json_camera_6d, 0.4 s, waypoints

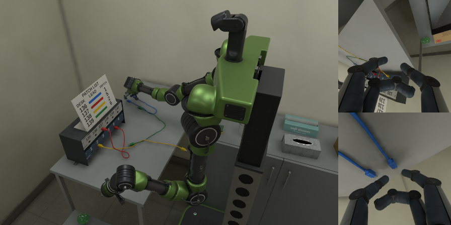R -299 -122 1907, -46 37 81, -81 19 -55, 4, tips 0 -21 145, 12 23 146, -12 -22 97. L -253 343 1174, -13 27 95, -83 50 -25, 5, tips 0 21 146, 12 -23 146, -12 22 97. Base. Camera 1998, 0 -80 -60
{"right": {"position": [-0.299, -0.122, 1.907], "rotation": [0.357, 0.911, -0.208, -0.812, 0.192, -0.551], "gripper": 0.004, "thumb": [0.000, -0.021, 0.145], "index": [0.012, 0.023, 0.146], "middle": [-0.012, -0.022, 0.097]}, "left": {"position": [-0.253, 0.343, 1.174], "rotation": [0.542, 0.825, -0.161, -0.830, 0.497, -0.252], "gripper": 0.005, "thumb": [0.000, 0.021, 0.146], "index": [0.012, -0.023, 0.146], "middle": [-0.012, 0.022, 0.097]}, "base": [0.000, 0.000, 0.000]}

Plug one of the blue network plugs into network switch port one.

{"right": {"position": [-0.302, -0.094, 1.924], "rotation": [0.358, 0.911, -0.204, -0.805, 0.191, -0.561], "gripper": 0.005, "thumb": [0.000, -0.021, 0.145], "index": [0.012, 0.022, 0.146], "middle": [-0.012, -0.021, 0.097]}, "left": {"position": [-0.253, 0.343, 1.174], "rotation": [0.542, 0.825, -0.161, -0.830, 0.497, -0.252], "gripper": 0.004, "thumb": [0.000, 0.021, 0.146], "index": [0.012, -0.024, 0.146], "middle": [-0.012, 0.022, 0.098]}, "base": [0.000, 0.000, 0.000]}
